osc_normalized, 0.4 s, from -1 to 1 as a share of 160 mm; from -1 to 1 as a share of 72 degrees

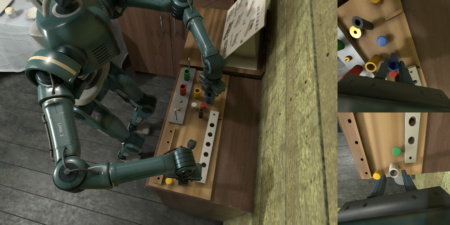R 498 -371 87, 0 0 -100, 99 13 0, 42. L 533 14 68, 0 0 -100, 79 -61 0, 28. Base. Camera 543 -554 917, -18 46 -87, 97 24 -7

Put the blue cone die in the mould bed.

[0.000, 0.000, 0.000, 0.000, 0.000, 0.000, 0.24, -0.218, -0.055, 0.385, -0.001, -0.002, 0.057, 1.00, 0.000, 0.000, 0.000]
